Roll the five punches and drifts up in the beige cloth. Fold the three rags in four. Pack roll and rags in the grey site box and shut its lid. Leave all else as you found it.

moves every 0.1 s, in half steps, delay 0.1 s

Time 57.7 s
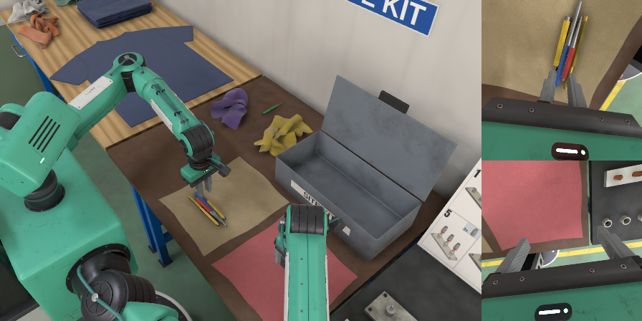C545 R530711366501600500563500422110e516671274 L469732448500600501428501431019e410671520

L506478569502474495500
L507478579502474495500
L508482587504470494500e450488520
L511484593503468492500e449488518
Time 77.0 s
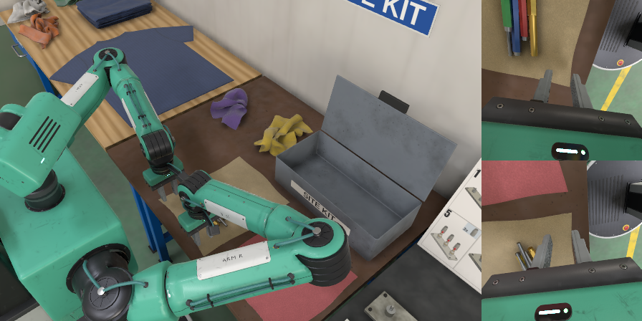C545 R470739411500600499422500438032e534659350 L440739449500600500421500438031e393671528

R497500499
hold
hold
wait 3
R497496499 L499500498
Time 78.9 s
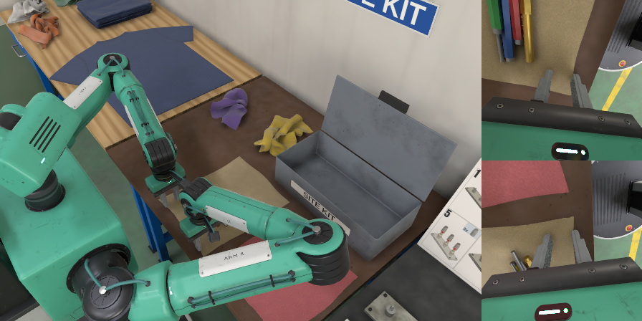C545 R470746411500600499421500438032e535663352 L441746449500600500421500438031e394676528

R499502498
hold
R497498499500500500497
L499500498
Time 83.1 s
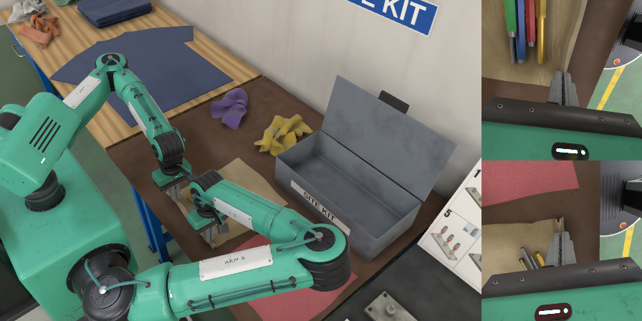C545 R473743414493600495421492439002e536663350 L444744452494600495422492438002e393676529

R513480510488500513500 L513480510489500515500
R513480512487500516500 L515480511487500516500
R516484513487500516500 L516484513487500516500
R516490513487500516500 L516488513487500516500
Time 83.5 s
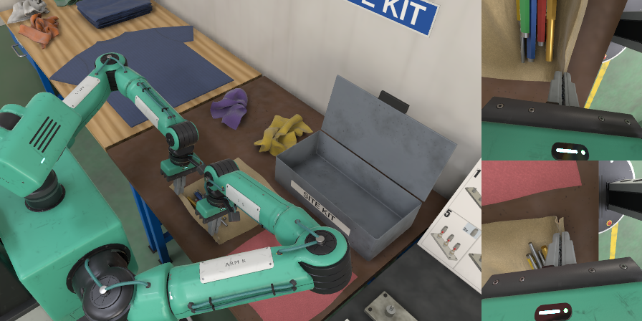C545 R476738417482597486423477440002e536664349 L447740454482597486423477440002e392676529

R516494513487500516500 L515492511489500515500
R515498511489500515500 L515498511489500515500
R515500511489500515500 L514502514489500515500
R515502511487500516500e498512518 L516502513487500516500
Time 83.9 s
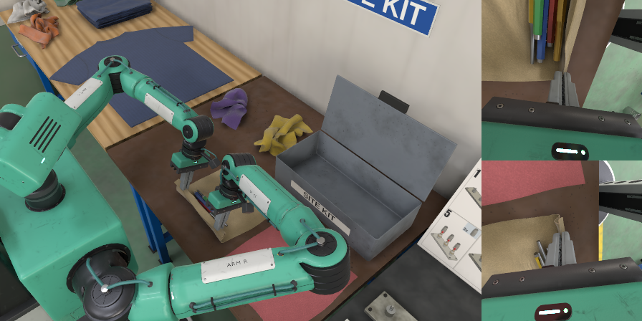C545 R480737420470593477427462443002e536667350 L451738457471593477427463443002e394678528

R516504513487500516500e498516522 L516502513487500516500
R514504514488500513500 L513504512489500515500
R513502510490500513500 L513504510490500513500
R512502508490500513500 L510502509492500512500
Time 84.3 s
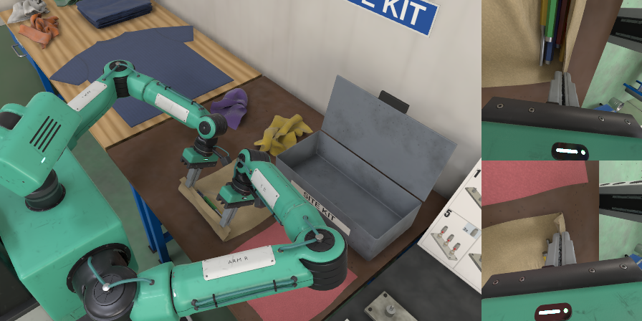C545 R484738423460586469432449447002e536671354 L455740460460586468432449447002e398682527

R507502506493500509500 L507500506495500509500
R503500503495500504500 L503500503496500506500
L503500501
hold
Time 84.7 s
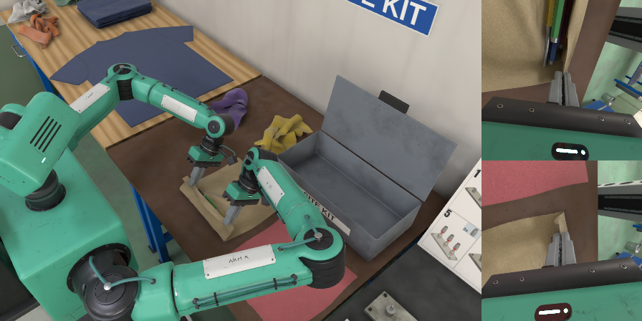C545 R486739424455582465435442450002e536673356 L457740462455582464436443449002e400684526

hold
L497498499
hold
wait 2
R501500502499500503500 L500500500498500501500
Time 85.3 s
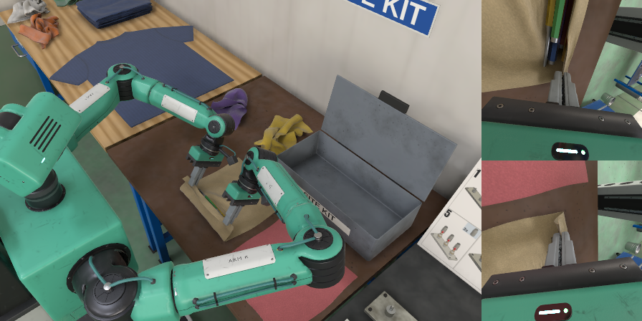C545 R486739424455582465435442450002e536673356 L457740462455582465436443449002e400684526

R503502503 L503500503497500503500
R506504504497500503500 L507502506497500503500e509498496
R509504505498500505500 L507502506497500503500
R507502506498500505500 L506500504497500503500
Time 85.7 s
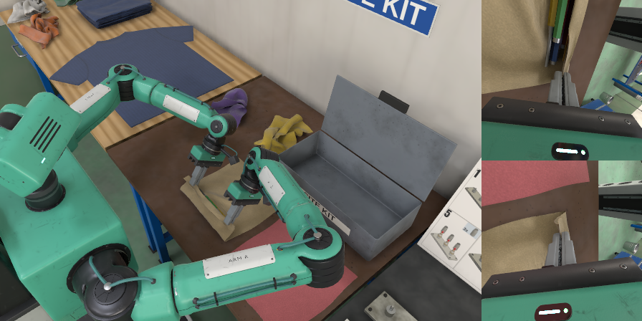C545 R487739425453580464436441451002e536675357 L458740462454581463437441450002e401684525

R504500505 L505498502497500503500
R501500502498498501500
hold
hold
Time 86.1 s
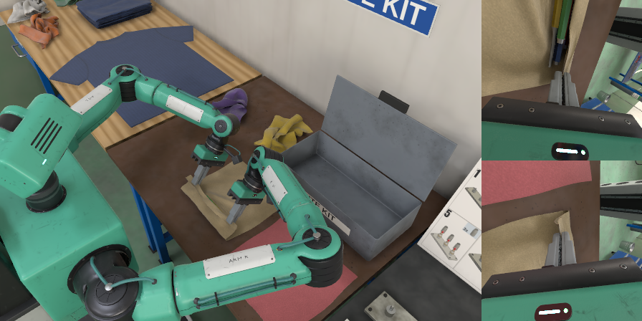C545 R488740426451579462438438451002e536676358 L459741463452579462438438451002e402684525

R499498498500500500510 L498498501500500500510
R499498498502500499511 L498498501500500500511
R497496499 L497498499502500499500
R497496497501502497512 L497496497502502499512
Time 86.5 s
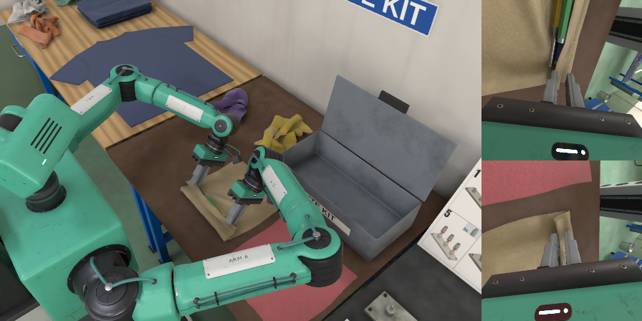C545 R488740426452579462438439451013e536676358 L459741463452579462438438451013e402684525

R497496497 L497496497501502497500
R497494497501500497512 L499496496501500497512
L497496499
R499496496502500499509e500492500 L497496499502500499509
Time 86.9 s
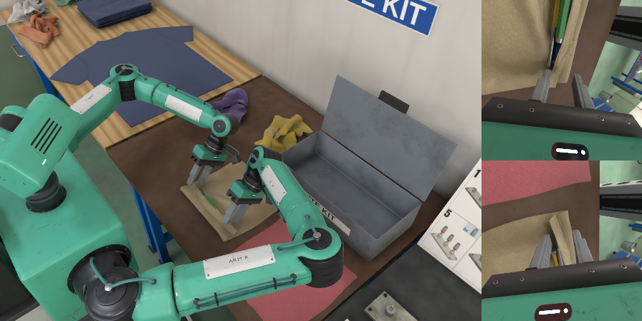C545 R488739426453580463437440451037e536675358 L459740463453580463437440451037e402684525

R499496496 L497496499
R497496497501500497504 L497496497501500497504
R497498499
R498496501
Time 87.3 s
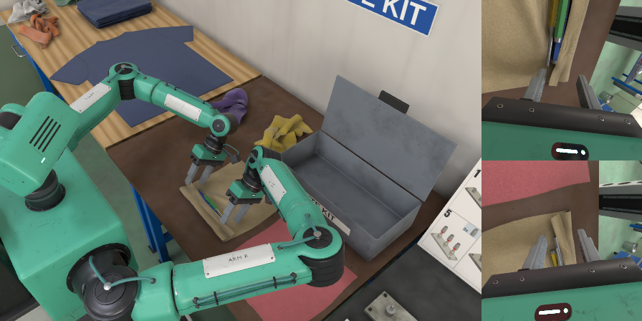C545 R488739425453581464436441450050e536674357 L458740463453581464436441451050e401683525

hold
hold
R499498498505500496500 L497498499505500496500
R499498496507500491500 L497498499509500490500
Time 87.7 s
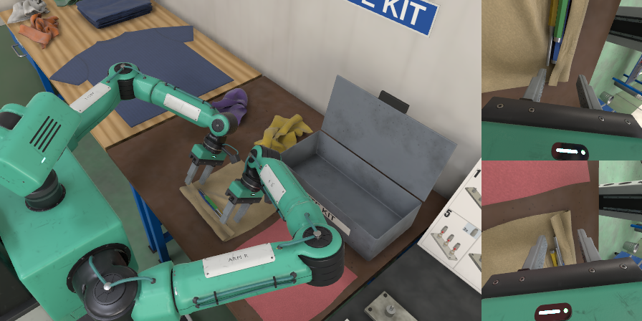C545 R488738426455582465435443450050e536673357 L458740463455582465436443450050e401682525

R498498494511500485500 L496498500513500484500
R498500494517500478500 L494498502517500478500
R497500493522500474500 L494500500520500475500
R499500492521500472500 L494500500521500472500
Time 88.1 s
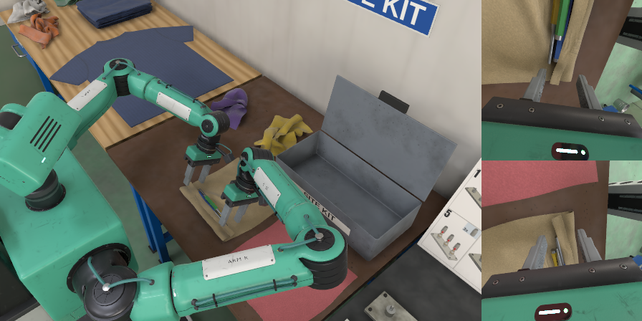C545 R487738425468592476428460444050e536669352 L458740463468592476428460444050e397679527

R499502492521500472500 L494500500523500472500
R500502494521500472500 L494500502522500474500
R500502494519500477500 L494502502519500477500
R500502494516500481500e496480491 L494504500516500481500
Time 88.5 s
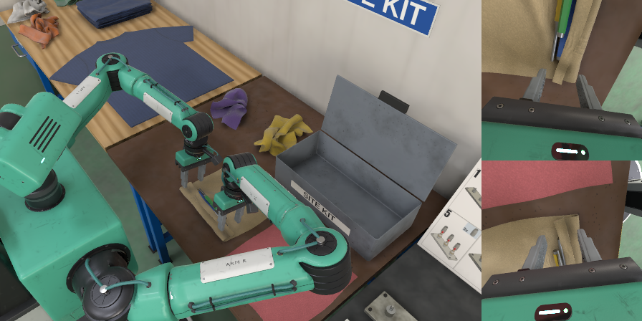C545 R487739423488599491422485439050e536664348 L456740464488599491422485439050e392675529

R500508494511500485500 L496506500511500485500e494490500
R499512496509500490500 L496510501508500488500
R500518496507500491500 L496518501507500491500
R500522496505500491500 L496524500506500493500
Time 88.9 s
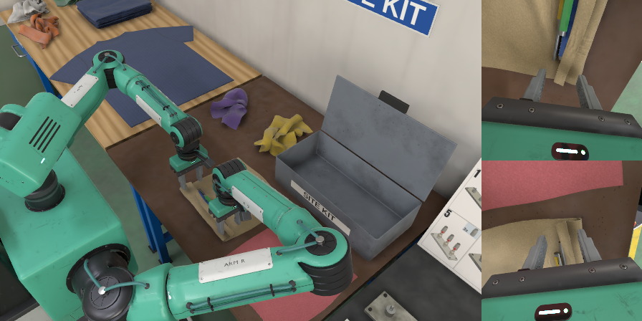C545 R488742422497600498421497439050e536662347 L456743464497600499421497439050e391674529

R499520498 L496520500
R499514496503500497500 L496512501503500497500
R499506498 L498506501
hold
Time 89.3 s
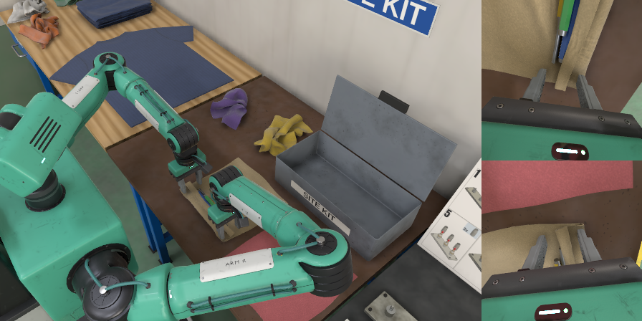C545 R488746422500600500421500439050e536664347 L455746465500600501421500439050e390676529

hold
hold
R500498500 L500498500
R501498502 L503498501
R503498503 L506498504
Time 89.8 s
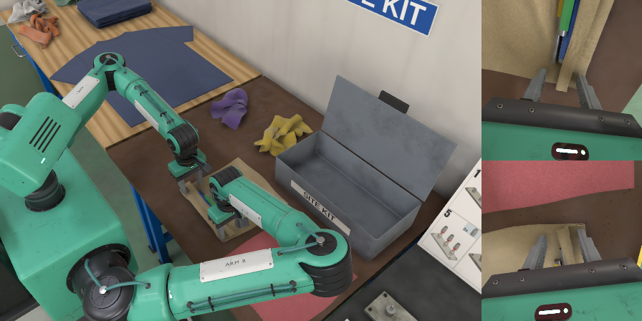C545 R488746422500600500421500439050e536664347 L456747465500600501421501439050e391676529

R506498504 L507500506
R509500505 L507500506
R509500507 L509498505
R509498507 L509498507
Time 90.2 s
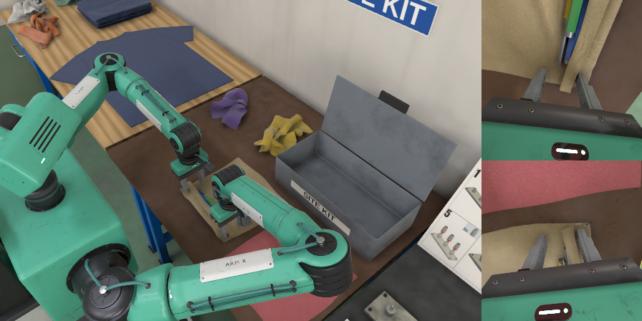C545 R490746424500600500421500439050e536664347 L458747466500600501421500439050e391676529

R507498506 L507498508
R507496506 L507496506
R507494506 L507494506
R509492507 L509492505
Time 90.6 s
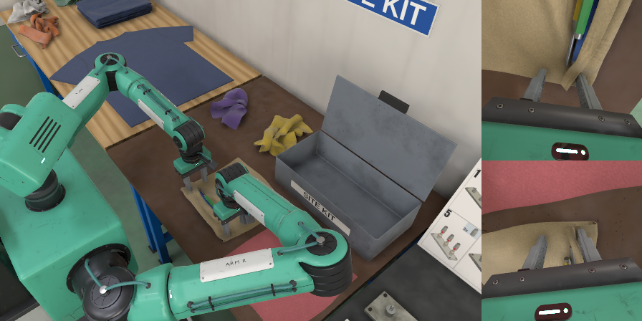C545 R492745425500600500421500439050e536664348 L460746468500600501421500439050e391676529

R509492507 L509492505
R509494505 L507492506
R507494506 L507492508
R507494506 L507494508
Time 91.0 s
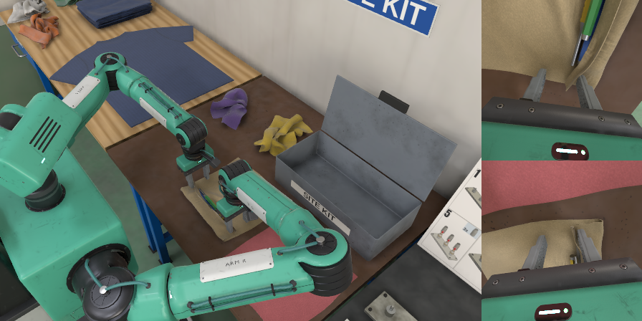C545 R494744427500600500421500438050e536664348 L462745469500600501421500439050e392676529

R507496506 L509496505
R507496506 L509496505
R507496506 L507498506
R507498506 L507498506
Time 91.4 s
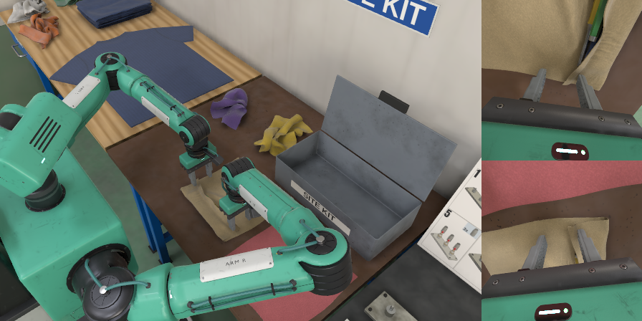C545 R496743428500600500421500439050e536664348 L464744471500600501421500439050e392676529

R507498506 L506498504
R505498502 L503498503
R503498501 L503498501
hold
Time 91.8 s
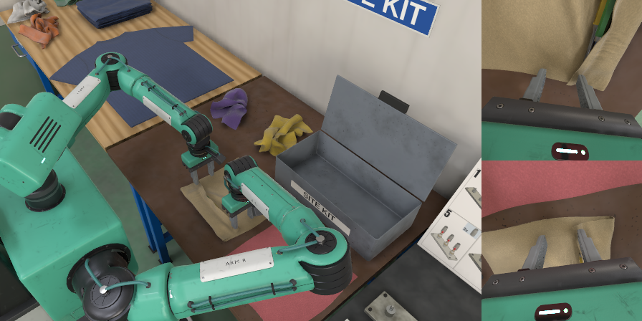C545 R497743430500600500421500439050e536664348 L465744472500600501421500439050e392676529

hold
hold
R503486503500494500497 L501486504500494500497
R509474505500488500495 L506474509498488501495
R514470507500482500500 L509468512498482501500e496482501
